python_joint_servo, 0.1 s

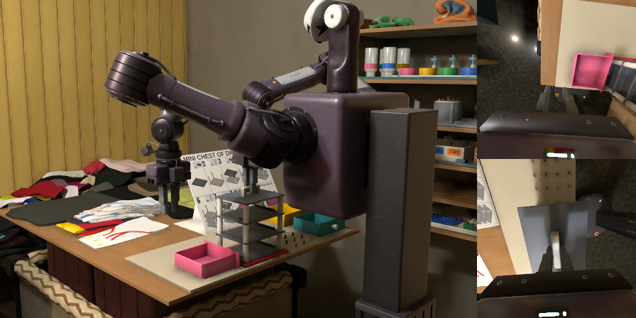R joints 124 23 -113 113 -69 25 88, 411 -58 217, -1 0 -100, -100 -1 1, 13. L joints 133 53 -128 122 -76 20 -27, 410 242 210, 0 0 -100, 0 -100 0, 22. Torso joints 784. Base. Camera -620 990 554, 71 -69 -17, -70 -72 0
right.servo_j([2.164, 0.398, -1.972, 1.978, -1.210, 0.440, 1.538])
right.gripper.move(0.013)
left.servo_j([2.328, 0.931, -2.227, 2.126, -1.328, 0.349, -0.477])
left.gripper.move(0.022)
torso.move(0.784)
base.move(0.000, 0.000, 0.000)

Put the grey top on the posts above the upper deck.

right.servo_j([2.163, 0.392, -1.971, 1.974, -1.211, 0.440, 1.541])
right.gripper.move(0.033)
left.servo_j([2.329, 0.932, -2.227, 2.127, -1.329, 0.349, -0.477])
